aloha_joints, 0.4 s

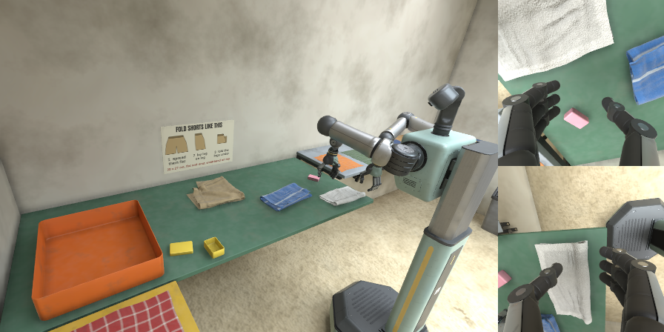R joints 97 27 -107 136 -79 -15 18, 375 -109 93, 18 0 -98, -98 0 -18, 57, tips 0 -38 145, 23 37 147, 0 37 147, -23 36 147. L joints 101 17 -110 93 -72 4 55, 559 59 112, 10 0 -99, 36 93 4, 65, tips 0 42 145, 23 -40 147, 0 -41 147, -23 -41 147. Torso joints 725. Base. Camera -435 1313 830, 76 -51 -42, -53 -85 7
[1.769, 0.290, -1.913, 1.618, -1.251, 0.074, 0.953, 0.52, 0.000, 0.042, 0.145, 0.023, -0.040, 0.147, 0.000, -0.041, 0.147, -0.023, -0.041, 0.147, 1.697, 0.479, -1.865, 2.375, -1.384, -0.262, 0.313, 0.45, 0.000, -0.038, 0.145, 0.023, 0.037, 0.147, 0.000, 0.037, 0.147, -0.023, 0.036, 0.147, 0.725, 0.000, 0.000, 0.000]

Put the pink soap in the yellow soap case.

[1.781, 0.224, -1.966, 1.510, -1.206, 0.113, 1.086, 0.53, 0.000, 0.043, 0.145, 0.023, -0.042, 0.147, 0.000, -0.042, 0.147, -0.023, -0.042, 0.147, 1.696, 0.478, -1.865, 2.374, -1.383, -0.263, 0.312, 0.46, 0.000, -0.038, 0.145, 0.023, 0.036, 0.147, 0.000, 0.037, 0.147, -0.023, 0.037, 0.147, 0.725, 0.000, 0.000, 0.000]
